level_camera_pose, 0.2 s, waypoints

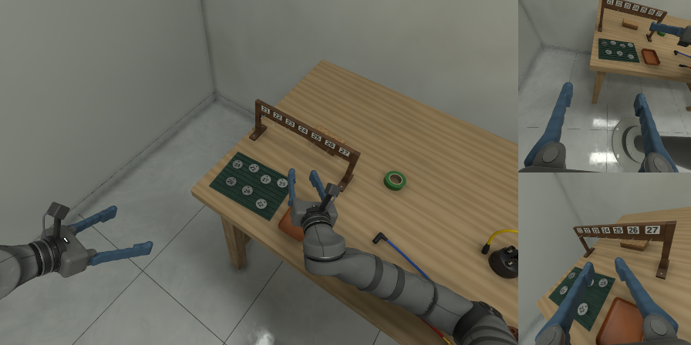R 118 696 452, -6 32 95, 99 16 1, 43. L -298 674 291, 54 62 57, 75 -5 -66, 124. Camera 829, 0 83 56, 100 0 0
R530674363494532595599516501043 L426668323554562557575495434124

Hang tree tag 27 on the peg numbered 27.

R518679371523544587595509471038
